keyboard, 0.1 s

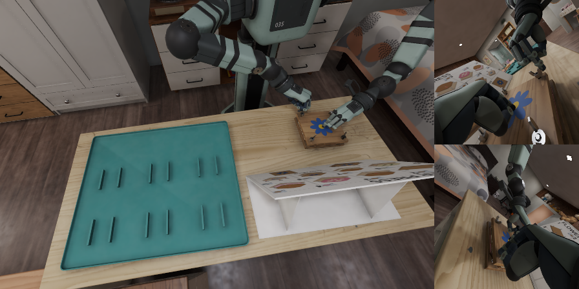R 291 564 491, 26 96 -13, 86 -29 -42, 0, tips 17 37 67, 14 40 105, 5 36 62, -8 34 55. L 366 577 421, -45 88 -14, 70 44 56, 0, tips 18 -37 68, 15 -39 104, 5 -37 63, -9 -34 56. Base. Camera 619, -3 85 52, 100 4 0

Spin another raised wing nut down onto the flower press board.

R> d5 s6 index 0 -2 -1
